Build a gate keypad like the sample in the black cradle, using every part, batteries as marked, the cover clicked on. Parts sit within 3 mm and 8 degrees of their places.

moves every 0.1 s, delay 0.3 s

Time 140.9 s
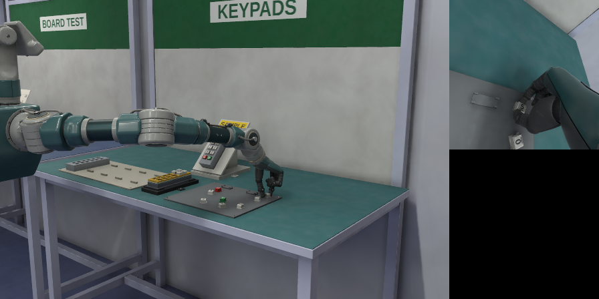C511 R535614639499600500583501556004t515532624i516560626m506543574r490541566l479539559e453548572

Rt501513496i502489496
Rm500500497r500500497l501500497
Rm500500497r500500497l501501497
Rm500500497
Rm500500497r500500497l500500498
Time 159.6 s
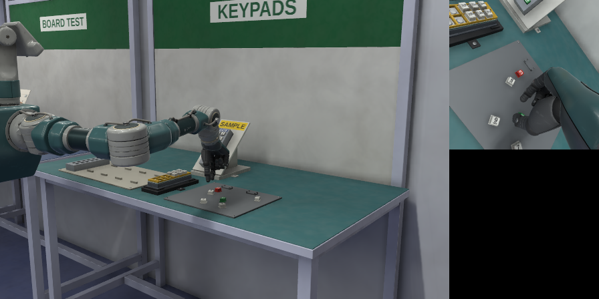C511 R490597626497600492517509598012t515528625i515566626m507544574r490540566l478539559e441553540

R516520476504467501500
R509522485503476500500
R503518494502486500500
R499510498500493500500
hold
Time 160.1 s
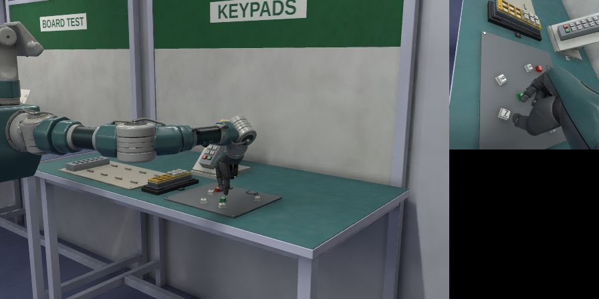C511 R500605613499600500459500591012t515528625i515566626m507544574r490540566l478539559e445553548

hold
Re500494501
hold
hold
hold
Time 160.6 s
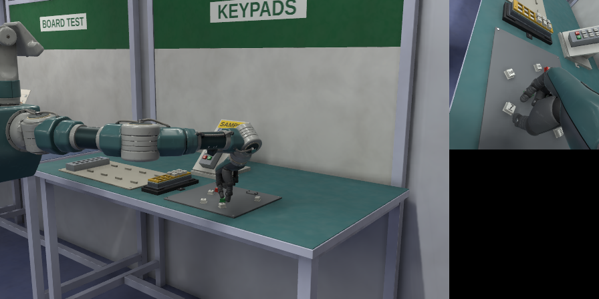C511 R500608613499600500453500588012t515528625i515566626m507544574r490540566l478539559e446553550

R495504497
R491508495
R492510496500500499500
R496508499
R498506500
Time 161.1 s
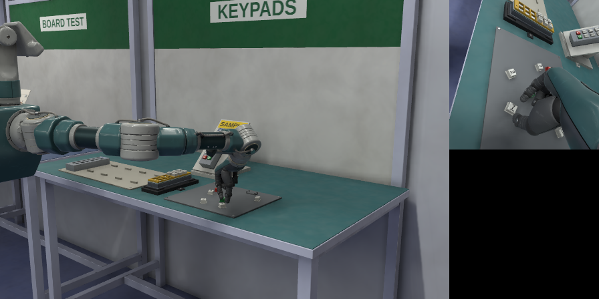C511 R498610612499600499453500588012t515528625i515566626m507544574r490540566l478539559e445553548

R499504500
hold
R498500500
Rt500504500i500497500
Rt500506500i500495500
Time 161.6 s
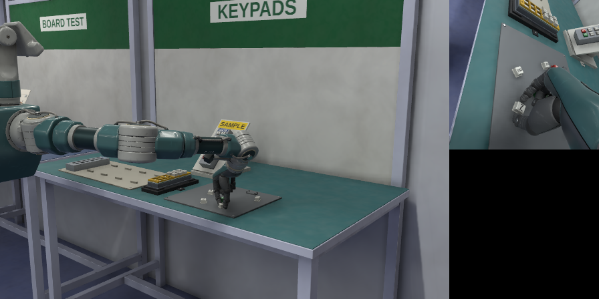C511 R498613611499600500453500589012t515528625i515566626m507544574r490540566l478539559e445554548

Rt500506500i500494500
Rt500506500i501494500
Rt500505500i501494500
Rt500503499i501495499
Rt500507497i501491497m500500498r500500499l500500499
Rt501512495i502488495m500500497r500500497l501500497
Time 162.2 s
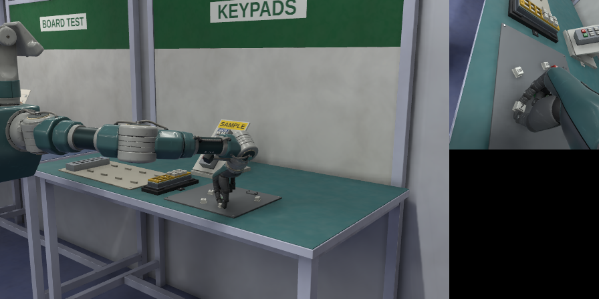C511 R497613612499600500453500588004t515533625i515561626m507544574r490540566l478539559e445554548

hold
Rt502513496i502488496m500500497r500500497l501501497
Rm500500497r500500497l501501497
Rm500500497
Rm500500497r500500497l500500498
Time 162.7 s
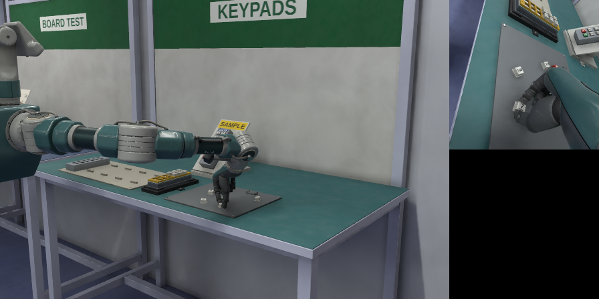C511 R498613611499600500453500589002t515534624i516559625m507544571r491540563l479539557e445554548

R499498500
R499491500m500500497r499501497l500500498
R498481500501502500500
R494470504502506501500m500500497l500501498
R489464510503511501500
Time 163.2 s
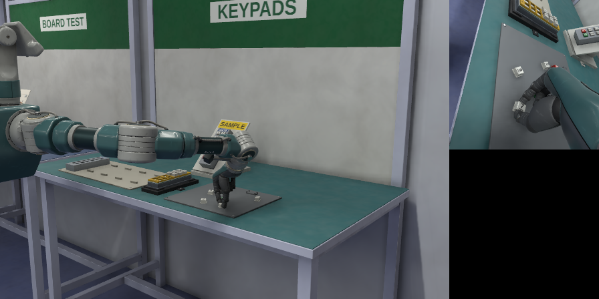C511 R498613611499600499453500588002t515534624i516559626m507544567r491540559l479540553e445553548

R478468524504516501500m500501497r500501499l500501499
R467477536505521502500
R461488544506524502500
R459496546507526501500r500502499l500501500
R460500544507527500500
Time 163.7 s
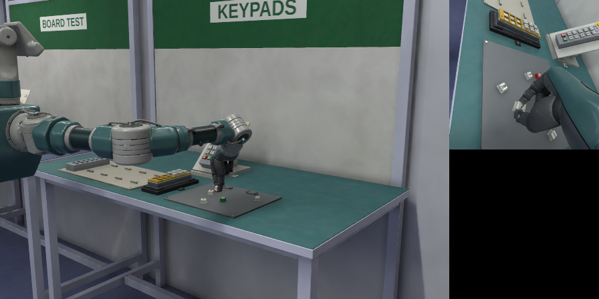C511 R491598619498600505471495596003t515534624i516559626m507545563r490541557l478541551e440554540

R461500542507526499500
R464500539507523499500
R466500536506521499500
R467500535506520499500
R467500536506519498500
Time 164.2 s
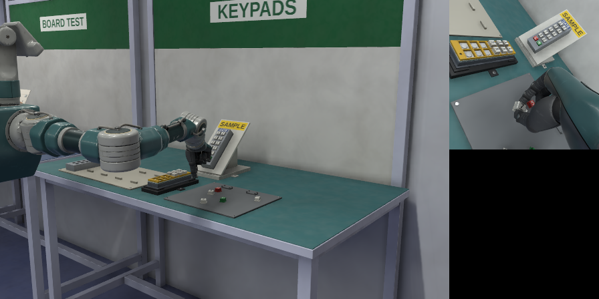C511 R471596642503599515518484597003t515534624i516559626m507545562r490543556l478542551e437555535

R466500537505519498500
R467500537504518497500
R469502535504516497500
R475506528504512498500
R483510518502508499500
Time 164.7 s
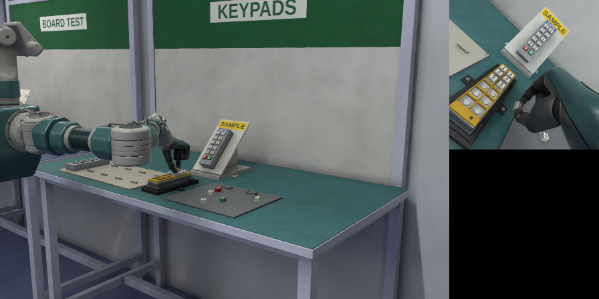C511 R454597661512597522550475583003t515534624i516559626m507545562r490543556l478542551e446554550

R491509508501504499500
R496505502
Re500479504
R499500500
hold
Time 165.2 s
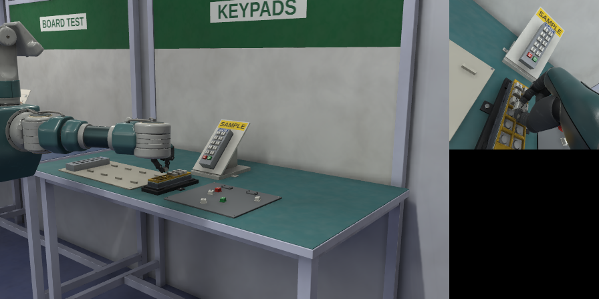C511 R445600672519595523562470573003t515534624i516559626m507545562r490543556l478542551e452555565

Re501479503
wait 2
R499502500500503501500
R499505500501505501500
R499506501501504501500
R499505500
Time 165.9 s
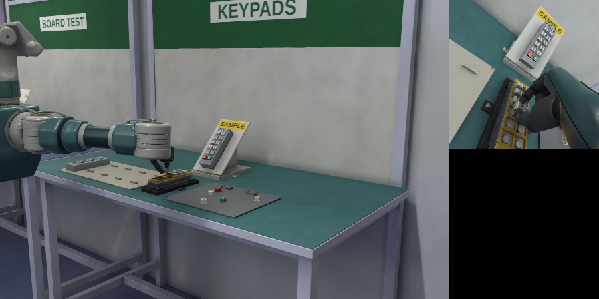C511 R445601672519595523562470572003t515534624i516559626m507545562r490543556l478542551e452555566

R499504500
hold
hold
hold
Rt501506498i501494498
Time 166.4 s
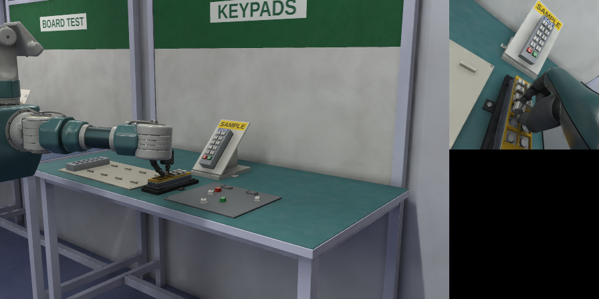C511 R445604672519596523566470569003t515534624i516559626m507545562r490543556l478542551e452556567

Rt500499500i500499500
Ri500501500
Rt500499500i500502500
Rt500498500i500502500
Rt500497500i499503500
hold
Rt500499500m500500502r500500503l500500502
Ri500502500l500500503
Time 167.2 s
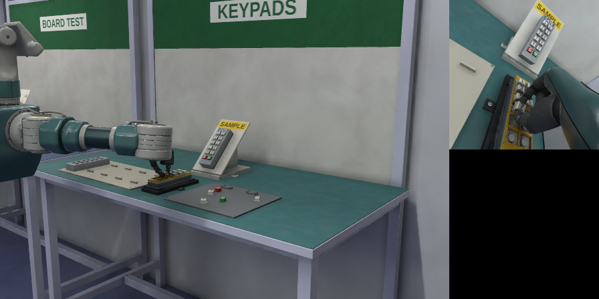C511 R445604672519595523566470569007t515531624i516562626m507545562r490543556l478542551e452556567

Rr500500503
Rm500500502
Rr500499501l500499501
Rm500500502
Rm500500502r500499501
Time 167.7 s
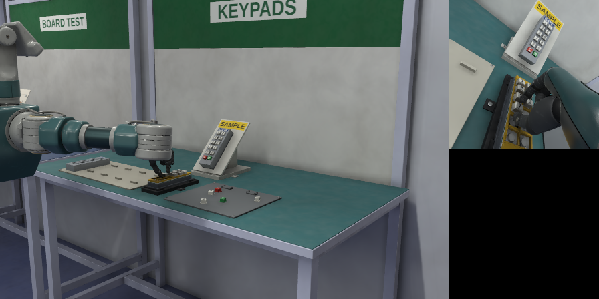C511 R445604672519595523566470569010t515530624i515564626m507545564r490543559l478542554e452556567

Ri499502499r500499501
Rl501499501
Rm500499501
Ri500500501
hold
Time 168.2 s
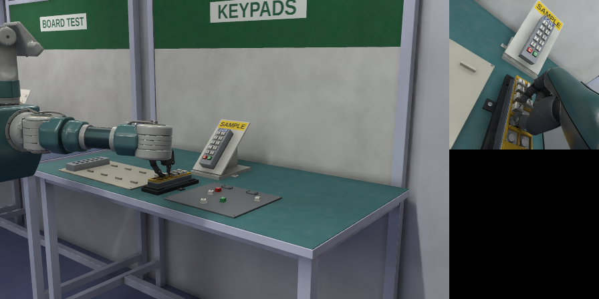C511 R445604672519595523566470569010t515530624i515565625m507545567r490541561l478541555e452556567

R499492500500498500500i500499501
R502485498499495500500
R512485492497486501500m499500502r500500502l500500501
R524489486496476502500t500499500m499499504l500500502
R527492485497472502500t500497500i500502499
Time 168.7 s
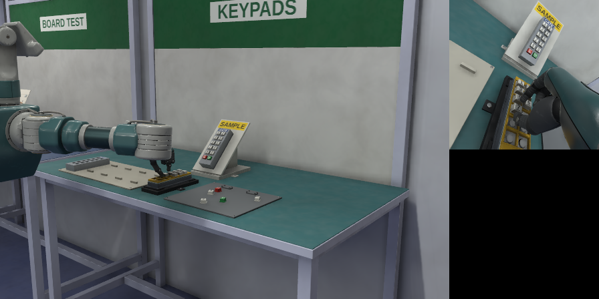C511 R445601672518596523563471572010t515530624i515565626m507544568r490541561l478540555e452555565

R524495487498474502500m500499503r500500502l500500502
R521497490497476501500i500502500m500500502
R520498491497476501500m500500502r500500502
R519498491497475500500l501500501
R518499490497474500500r500499501
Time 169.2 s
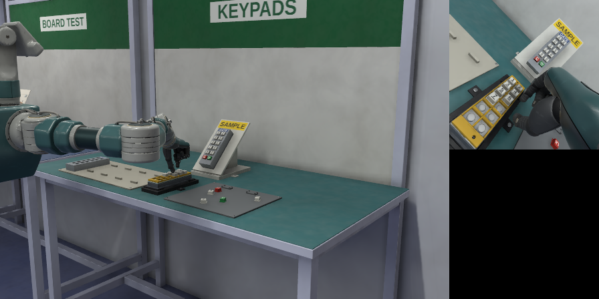C511 R457598665504598521526479594012t515527624i515566625m506543572r490541564l478540558e446554550

R519500489496471500500m500501501r500499501
R523500488495466499500l500499501
R524498488495463498500
R524499487495462497500
R524501486495462496500
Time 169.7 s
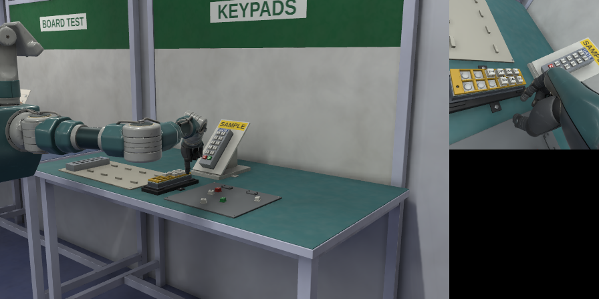C511 R469597659494599514476485596013t515527624i515567626m506543574r490540566l479540559e449554555

R525503486495462496500
R524510486496463496500
R521519487496464495500
R514523490496471495500e503498541
R506521495497480497500e500498529
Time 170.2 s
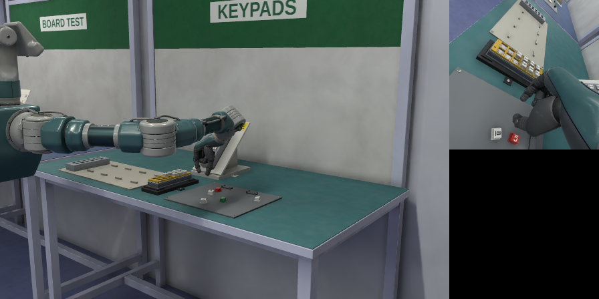C511 R483599652495600504419493558013t515527624i515567626m506544574r490540566l479539560e455555579

R501513497498489498500
R499506498
hold
R498500500500500499500
hold
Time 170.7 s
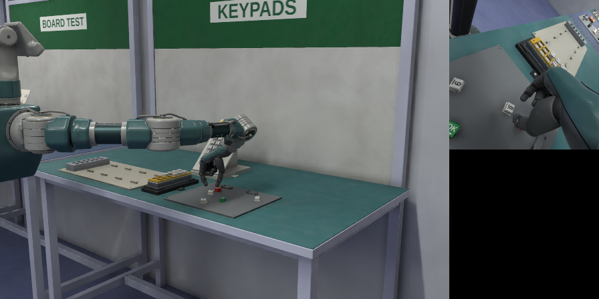C511 R488608649498600500405498530013t515527624i515567626m506544574r490540566l479539560e455555591

hold
R498502497
R496506493
R496509493
R497509496
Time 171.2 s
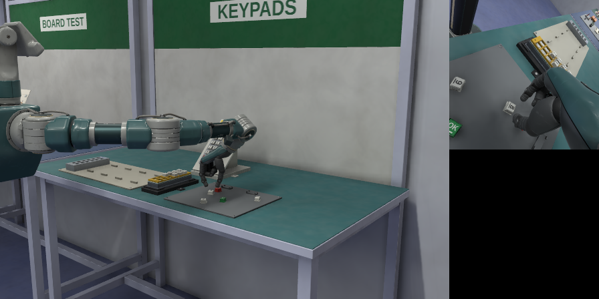C511 R488609649499600500405499530013t515527624i515567626m506544574r490540566l479539560e455555590

R498507499
R498505500
R498502500
hold
Rt501501500i500498500
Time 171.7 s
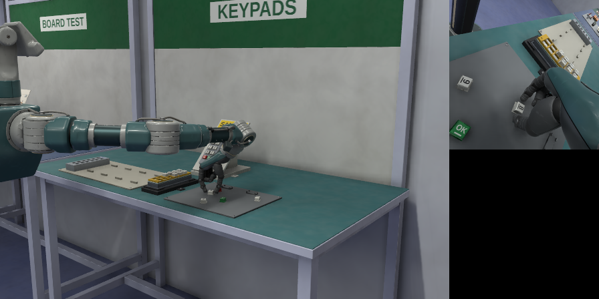C511 R487613647499600500405499530013t515527624i515567626m506544574r490540566l479539560e455557588

Rt500505500i500494500
hold
Rt500504500i500493500
Rt500504500i501493500
Rt501500500i500497499
Rt501505499i501494498m500500499l500500499
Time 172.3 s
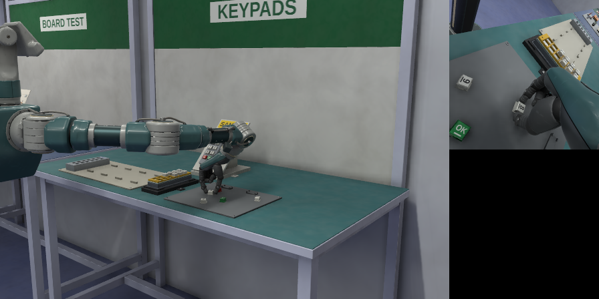C511 R487613647499600500405499530007t515531624i515562626m506544574r490540566l479539560e455557588

Rt501510497i502491496m500500497r500500497l501500497
Rt501513496i502489496
Rm500500497r500500497
Rt501512496m500500497r500500497l501500497
Ri502489497m500500497
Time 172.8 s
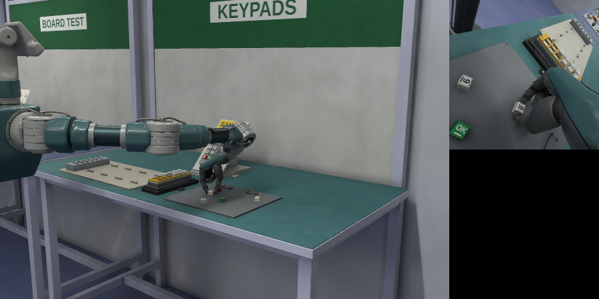C511 R487613647499600500405499530005t515531624i516559625m506544572r490540564l479539558e455557588

Rm500500497r500500497
Rm500500497r500500497l500500498
R499494499
R498485500t501511497i501487495m500500497r500501497l500501498
R494473502501503502500
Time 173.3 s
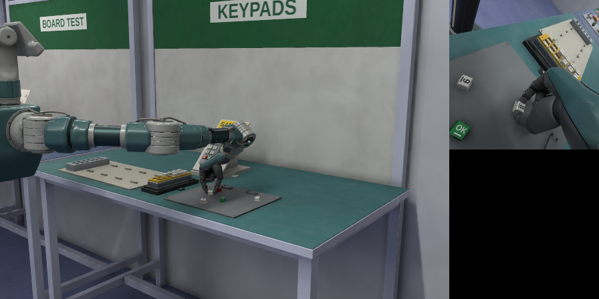C511 R487613647499600500405499530004t515533624i517560626m506544568r491540560l480539555e455557588

R489463505502507505500m500500497l500501499
R477465513503510509500
R461474523505513511500i502489496m500501498r499501499l500501499
R450486530506515512500e499501476
R447495531507516513500e497503475
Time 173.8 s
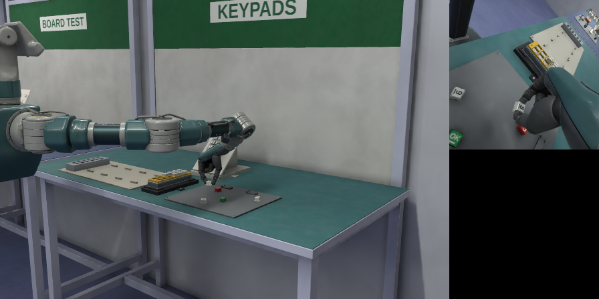C511 R484601649494600502407494536005t515532624i516559625m507544564r491541557l479540552e455554584

R450501529507514512500r500502499l500501499e497507480
R456505525506511509500e497508484
R468508519505508506500
R480512511503505504500
R490510505502503502500
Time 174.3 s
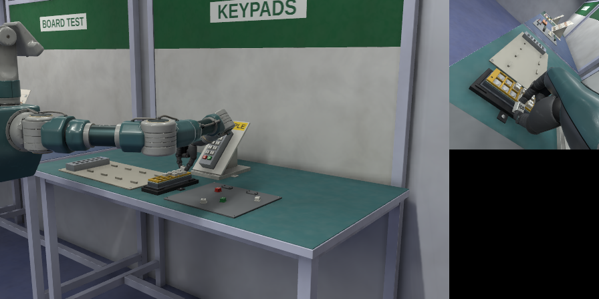C511 R459596664476596516423471556005t515532624i516559625m507545563r490542556l478542551e454556574

hold
hold
R498503500
R498507500
R498507500
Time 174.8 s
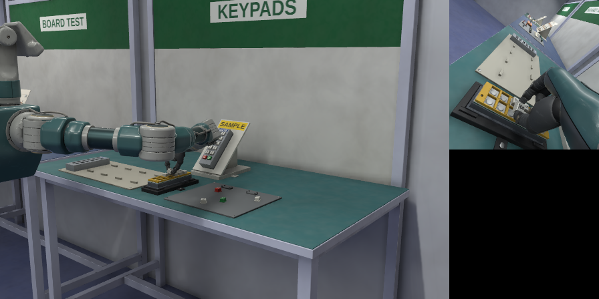C511 R451600669472594521428465560005t515532624i516559625m507545563r490543556l478542550e453558572

R499505500
R499503500
R499502500
hold
hold
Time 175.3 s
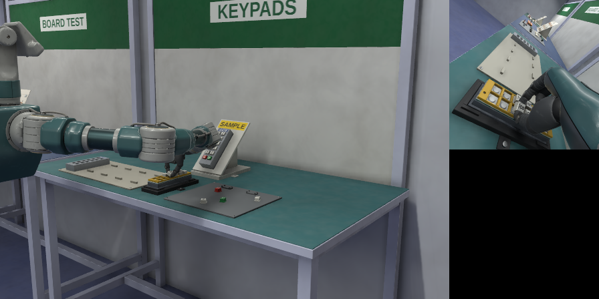C511 R451603669472594521428465560005t515532624i516559625m507545563r490543556l478542550e453559572

hold
Rt501506499i501494499
Rt499500500i500499500
Rt500499500i500501500
Rt500498500i500501500
Rt501498500i500502500
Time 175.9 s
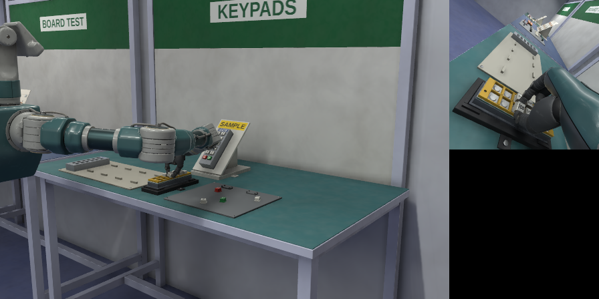C511 R451603669472594521428465560006t515532624i516560626m507545563r490543556l478542550e453559572

Rt500498500i499502500
hold
Ri500503500m500500502r500499502l500499501
Ri500503500m500499507r500498506l501498505
Rm500499505r500498505l500498504
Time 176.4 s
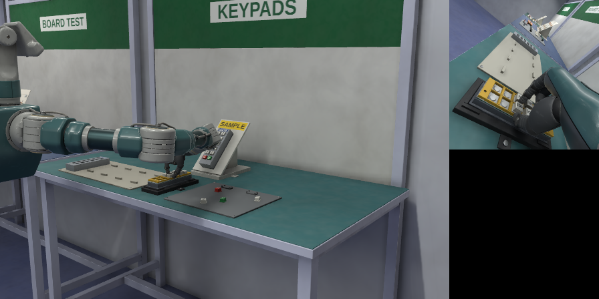C511 R451603669472594521428465560010t515528624i515562626m507545563r490543556l478542550e453559572

Rm500499507r500497505l501499506
Rm500500505r500498504l500499504
Rm500500505l501499504
Rr500500502l500500502
hold
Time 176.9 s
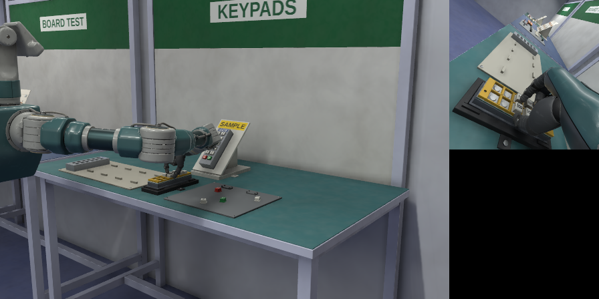C511 R451603669472594521428465560011t515528624i515566626m507544571r490539563l479539557e453559572

Rr500501501l500500501
Rr500501501
R498495500r500501501
R499488499
R504484492499498498500
R512485480497494497500
R521489468496490495500t500499500i499501499
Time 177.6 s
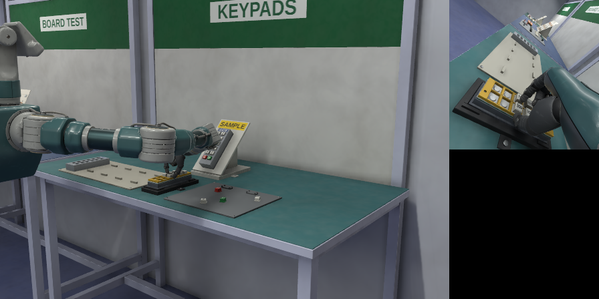C511 R451602669472594521428465560012t515528624i515566626m507544574r490540566l479539560e453558572

R528494459495486493500e500492498
R531498453495483491500i500501500e500492500
R533499451495481489500e500493501
R532500451495480489500e500494501
R531502452495481489500
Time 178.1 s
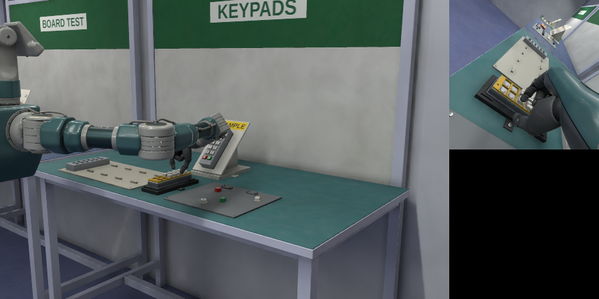C511 R462597654478597512416475549013t515527624i515566625m507544574r490540566l479539560e453555570

R527509457496483490500
R521519467497486492500
R513524479498490494500
R505523490499494496500
R500515496499497498500
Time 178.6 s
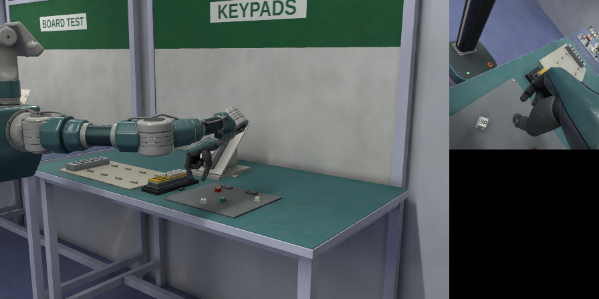C511 R480600629495600501402495520013t515527624i515567626m507544574r490540566l479539560e453554568

R499506499
hold
hold
hold
R498504496
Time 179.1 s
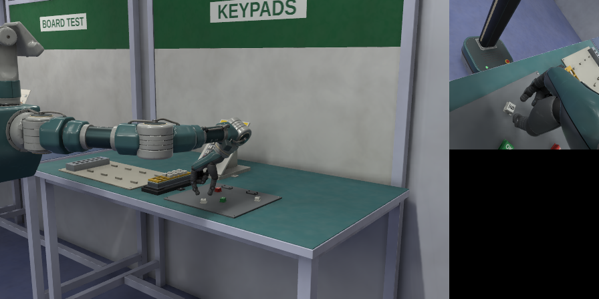C511 R483608625499600500401499512013t515527624i515567626m507544574r490540566l479539560e453555568

R497508492
R497510493
R498509497
R499507499
R499504500
hold
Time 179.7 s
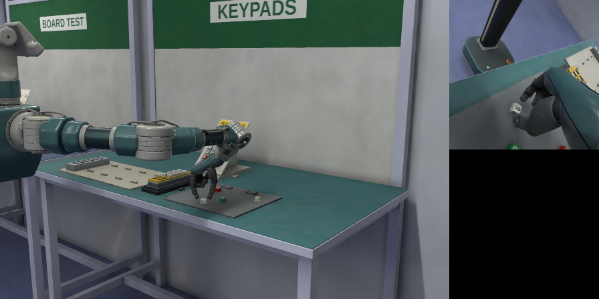C511 R482612623499600500401499512013t515527624i515567626m507544574r490540566l479539560e452557566

R498500500
Rt500503500i500496500
Rt500505500i500494500
Rt500505500
Rt500505500i500494500
Rt500505500i501494500
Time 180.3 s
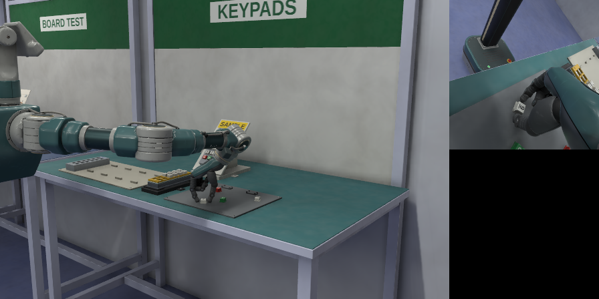C511 R482613623499600500401499512011t515528624i515565626m507544574r490540566l479539560e452557566

Rt501502499i501495498
Rt501506498i502492497m500500499r500500499l500501498
Rt501511496i502488495m500500497r500500497l501500497
Rt501512496i501489496l501500497
Rt501512496m500500497r500500497l501501497
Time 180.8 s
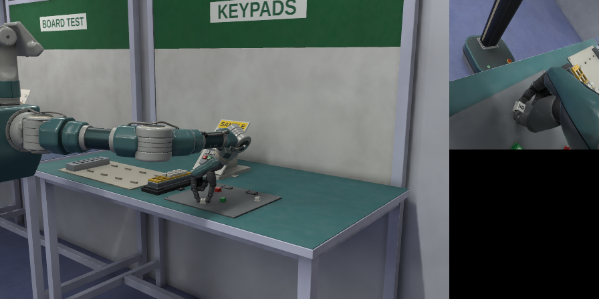C511 R482613623499600500401499512006t515531625i516560626m507544574r490540566l479539560e452557566

Rm500500497r500500497l501500497
Rm500500497l500500498
Rt501511497m500500497r500500497l500500498
R499498500
R498491500i502489497m500500497r500501497l500501498
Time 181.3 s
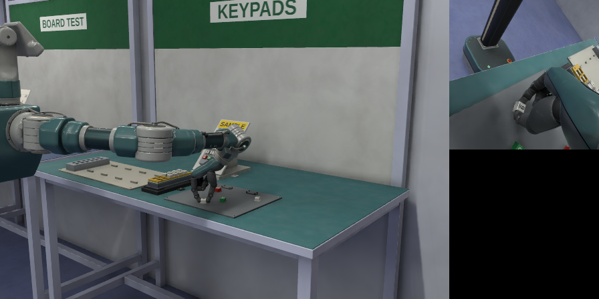C511 R482613623499600500401499512004t515532624i516559625m507544569r491540561l479540555e452557566

R498483500500501499500
R495474503500503499500e500491497
R491467509500506500500t501512497m500500497r499501499l500501499e498490497
R480469521500510500500e499492498
R470476533500513500500e500494500
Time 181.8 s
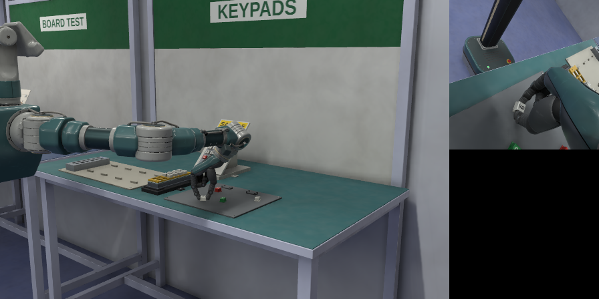C511 R482609623500600500401500513005t515532624i516559626m507544565r491541558l479540552e452555565

R463486541500514500500m500501499r500501499l500501499
R461495544500515501500
R460500545501517501500
R460501545501517500500
R460500544501516500500e502497510
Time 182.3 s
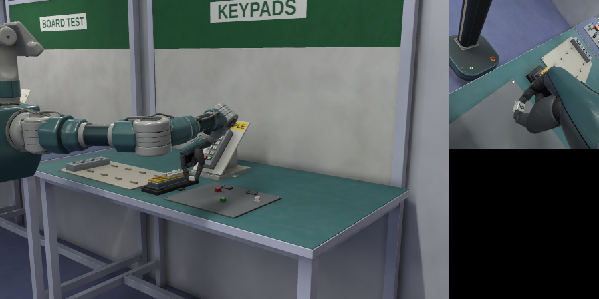C511 R469596638500600499406500533005t515533624i516560626m507545563r490542557l478542551e452552565

R461500543501514500500
R466502538501511500500
R472506531501509500500
R482509520501506500500
R489511511501503500500
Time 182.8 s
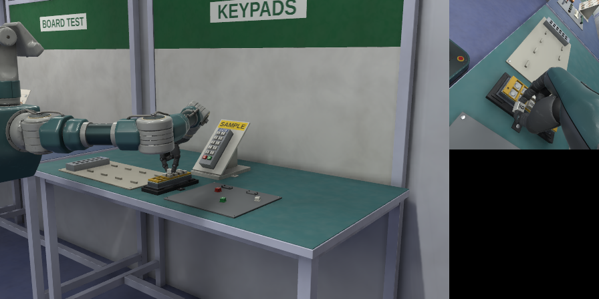C511 R448597661500600499418500558005t515533624i516560626m507545562r490542556l478542551e453552572

hold
R498502501
R499500500
hold
R499500500500501500500t502511497r500501499
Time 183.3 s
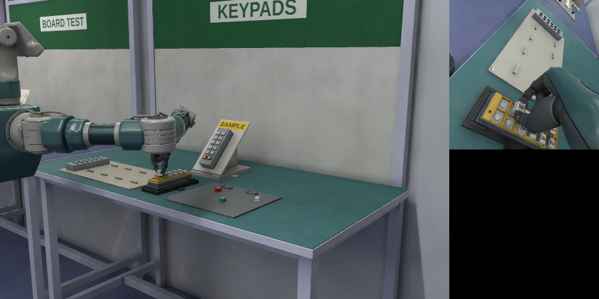C511 R441601669499600499423500564005t515533624i516560626m507545562r490542556l478542551e454553575

R499503500500503500500
R499506500500505500500
R499506500
R498505500
R498504500
hold
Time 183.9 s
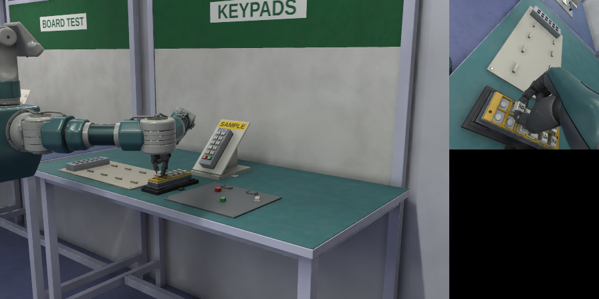C511 R442603669499600499426500568005t515533624i516560626m507545562r490543556l478542551e454554574

R499500500
hold
hold
Rt502509497i501492497
Rt500503499i500497499
Rt500499500i500501500
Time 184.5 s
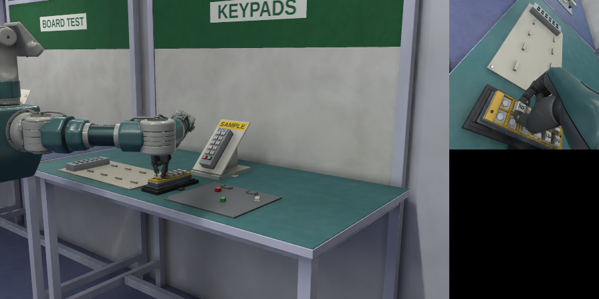C511 R442604669499600499426500568005t515533624i516560626m507545562r490543555l478542551e454554574

Rt500499500i500501500
Rt500498500i500502500
Rt500498500i500502500
Rt500497500i500503500
Rt500498500i500503500m500500502r500499502l500499501
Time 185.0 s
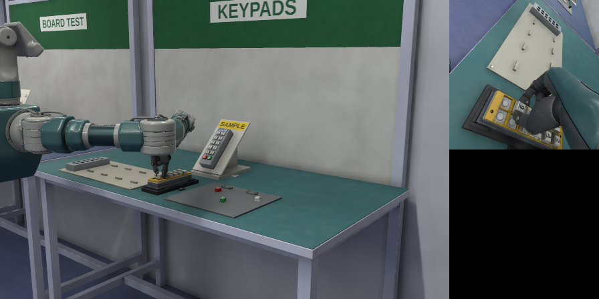C511 R442604669499600499426500568008t515531624i516562626m507545562r490543555l478542551e454554574

Rt500499500i499502500m500497504r500498506l501497503
Rm500498507r500499504l500498504
Rm499500505r500497504l501498506
Rm499500505r500499505
Rm500500502l501500504
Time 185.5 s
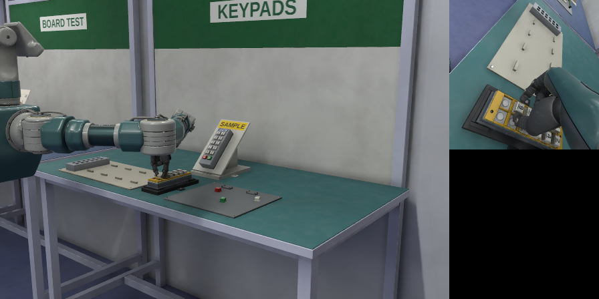C511 R442604669499600499426500568011t515528624i515565626m507543566r490541560l478540554e454554574

Rm500500502l500500502
Rm500500502r500500502
R499498500l500500501
R499492500500501500500m500500502
R502485498500502500500m500500502
R515484492500505500500e498493491
